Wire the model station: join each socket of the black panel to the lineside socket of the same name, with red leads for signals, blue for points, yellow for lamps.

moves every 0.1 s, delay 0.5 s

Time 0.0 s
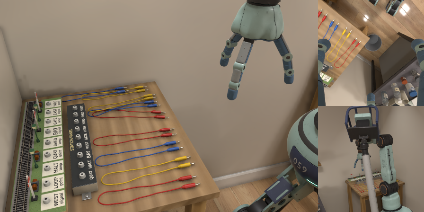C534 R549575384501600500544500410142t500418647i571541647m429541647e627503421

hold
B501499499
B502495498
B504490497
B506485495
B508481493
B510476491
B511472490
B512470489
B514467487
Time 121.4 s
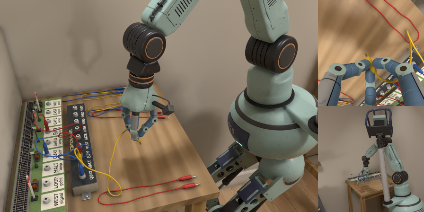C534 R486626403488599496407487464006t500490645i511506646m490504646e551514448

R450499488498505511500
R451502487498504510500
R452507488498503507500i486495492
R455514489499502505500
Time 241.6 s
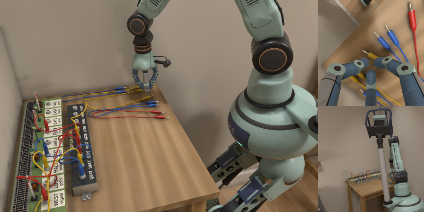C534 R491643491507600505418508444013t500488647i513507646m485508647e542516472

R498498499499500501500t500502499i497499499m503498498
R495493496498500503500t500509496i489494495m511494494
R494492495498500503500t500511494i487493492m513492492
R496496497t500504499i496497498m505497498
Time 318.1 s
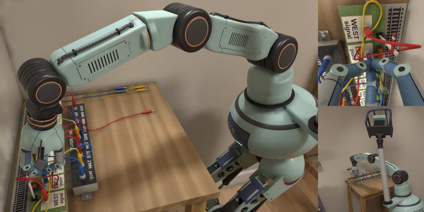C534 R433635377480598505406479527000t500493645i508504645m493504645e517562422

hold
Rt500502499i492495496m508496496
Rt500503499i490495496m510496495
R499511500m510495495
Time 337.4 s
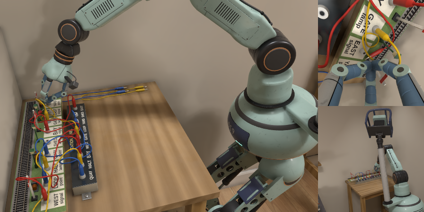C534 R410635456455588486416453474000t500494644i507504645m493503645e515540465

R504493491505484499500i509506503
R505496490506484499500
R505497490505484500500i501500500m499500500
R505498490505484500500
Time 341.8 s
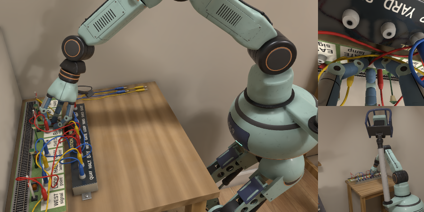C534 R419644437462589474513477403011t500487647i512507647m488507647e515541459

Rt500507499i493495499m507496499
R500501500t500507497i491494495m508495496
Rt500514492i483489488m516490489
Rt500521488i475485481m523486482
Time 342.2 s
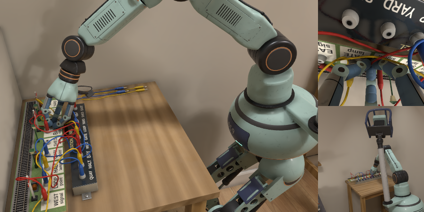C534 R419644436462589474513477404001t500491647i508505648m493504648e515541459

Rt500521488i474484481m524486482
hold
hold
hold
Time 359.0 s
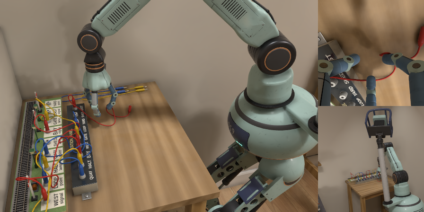C534 R452645460500600499584499445045t500469647i526515646m474515646e522532463

hold
R505500502500508500500t500502500i498499500m502499500
R510499504500515500500t500505500i496498500m504498500
R513499505501518501500
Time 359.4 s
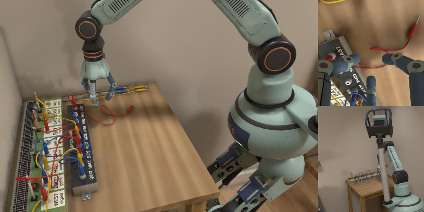C534 R452637460500600499584500445045t500469647i526515646m474515646e526529463

R513499505501519501500t500502499
R513500504500519500500t500508497i489494496m511493496
R512500504500518500500t500504499i496497498m505497498
R512501505501518500500t500511496i487492494m513492494
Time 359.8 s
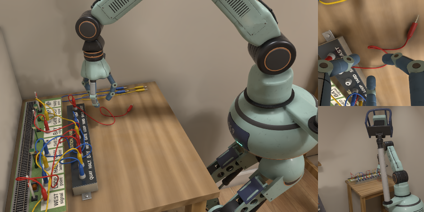C534 R453637461500600500581499441044t500470647i526515646m474515646e526528463

R513501505501518500500t500497502i504502502m495503502
R512501505501518500500
R512501505500518500500t500493503
R512502505500519500500
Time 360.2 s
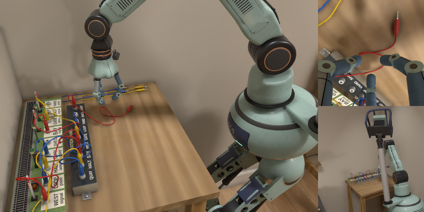C534 R458637463499600500561501421033t500475645i521513646m479513646e530525464

R512502505501518500500i502501501
R512503504501518500500
R512503504500518500500
R512503505500518500500
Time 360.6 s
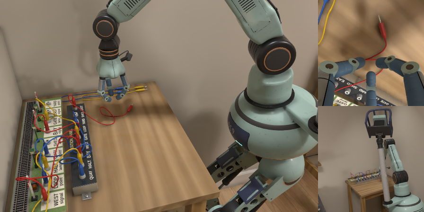C534 R464637465499600502537502407026t500478646i518510645m482510645e533522464

R512504505501518499500
R512504504501519499500
R511503504500517500500
R507502503500510500500
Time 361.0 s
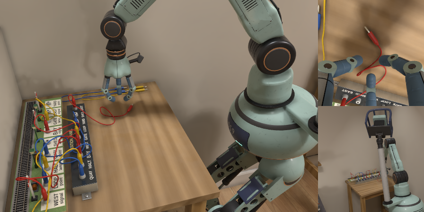C534 R469638467500600503509503400034t500475647i521512647m478513646e536520464

hold
hold
hold
Rt500491500i493496500m506496501
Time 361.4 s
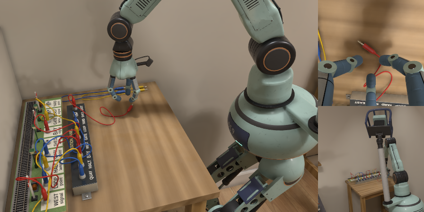C534 R474640469501600504485504401034t500475647i522512647m478513646e538519465

hold
Rm506496500
hold
hold
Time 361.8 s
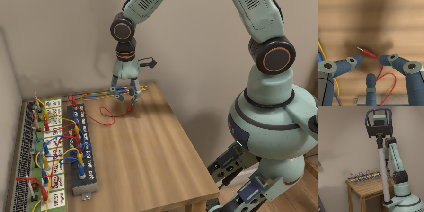C534 R476640470501600504472504404034t500475647i522512647m478513646e539518465

hold
hold
hold
hold
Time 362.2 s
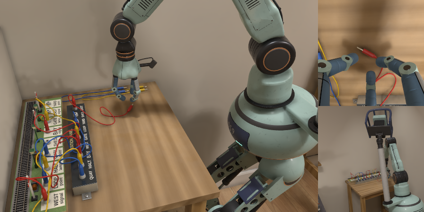C534 R476640470501600504472504404031t500467647i516509647m483509647e539518465

R500509500
R500518501500501500500
R499520501
R499518501
R500514501
R500511500
R500508500
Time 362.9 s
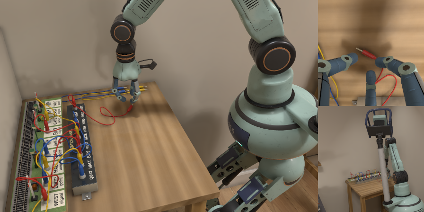C534 R476642470501600504472504404030t500466647i515508647m485509647e538519465

R500506500
R500504500
R500503500
hold
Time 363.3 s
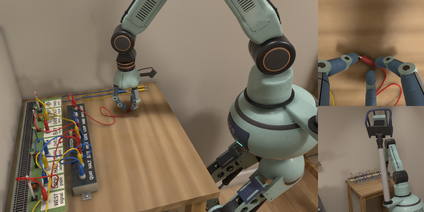C534 R476650471502600504472504404030t500466647i515508647m485509647e533522465

Rm501500500
Rt500501500
hold
Rm501501500
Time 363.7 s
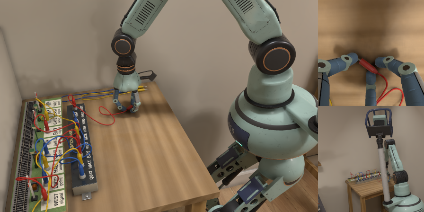C534 R476652471502600504471504404030t500466647i515508647m485509647e531524465

Ri499499500m502500500
hold
hold
Rm501499500
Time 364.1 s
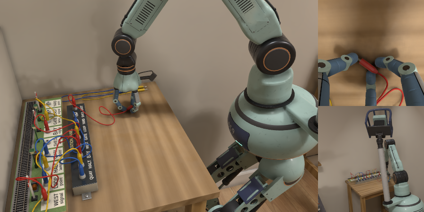C534 R476652471501600504472504404029t500466647i515508647m485508647e531524465

Rt500499500m501498500
hold
hold
hold
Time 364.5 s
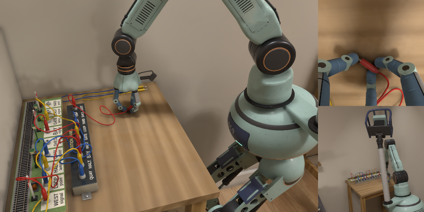C534 R476652471501600504472504404028t500467646i514508646m486509647e531524465

hold
hold
R500501499508500497500m501500500
R500500498516500495500
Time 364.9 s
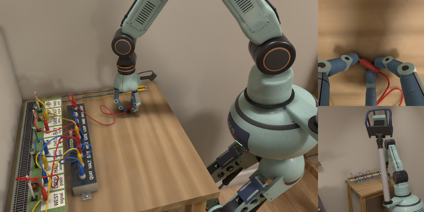C534 R476652471501600504472504404026t500467646i514508646m487507646e531524465

R499500497519500494500
R499500497519500494500
R499501498519500494500
R499501498519500494500
R499501498519500495500
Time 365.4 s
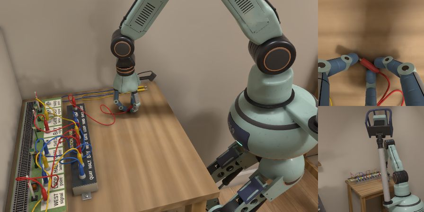C534 R476652471504599511472512405026t500466646i513508646m488507646e531524464

R499501498520500494500
R500501497519500494500
R500501497518500495500
R500501499511500497500
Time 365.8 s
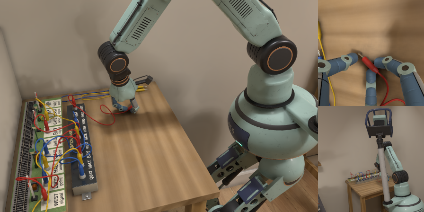C534 R476652470511593536474537411026t500466646i513507646m488507646e526529457

hold
hold
hold
hold
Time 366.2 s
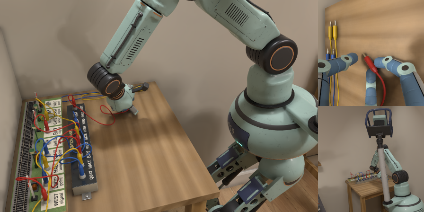C534 R476652470519576562479565427026t500466646i514507646m488507647e520538449

Rt500505500i496498500m504498500
hold
Ri498499500m501499500
Rt500505500i500501499m500500499
hold
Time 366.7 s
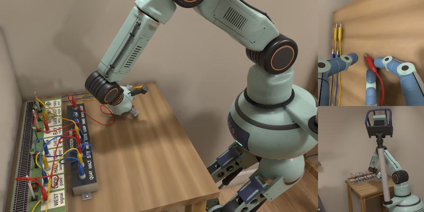C534 R476652470520571567480570432026t500466646i514507646m488507647e518542446

Rt500504500
Rt500505500i500501500
hold
Rt500505500
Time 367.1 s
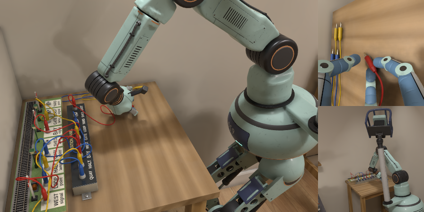C534 R476652470520571567480570432021t500471646i513506647m489506647e518542446

Rt500505500
hold
Rt500505500
Rt500505500
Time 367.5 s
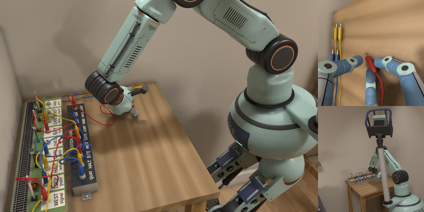C534 R476652470520571567480570432018t500477646i513507646m489506647e518542446

hold
Rt500505500
Rt500505500
Rt500502499i496498498m504498498
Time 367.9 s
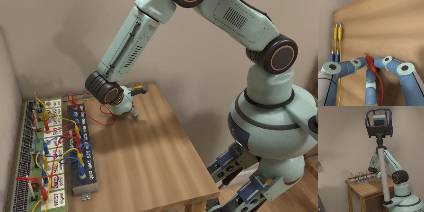C534 R476652470520571567480570432015t500482646i513507646m489506647e518542446

Rt500504497i491495495m509495495
Rt500507495i486492492m514492492
Rt500508495i487493493
Rm512495494
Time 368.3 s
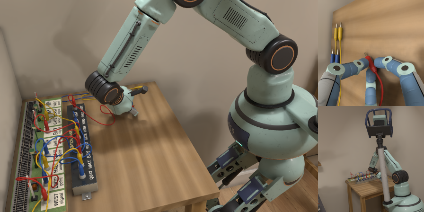C534 R476652470520571567480570432011t500487646i513507646m489506647e518542446

Ri488495494
hold
hold
R500500501499500500500t500506497i487494493m512495493
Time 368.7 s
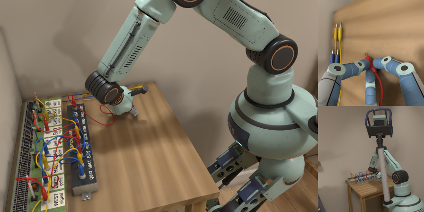C534 R476652470520571567480570432007t500489645i512505645m490504645e518542446

R500499501495500501500
R500498502491500503500
R501497503489500504500
R501496503487500504500
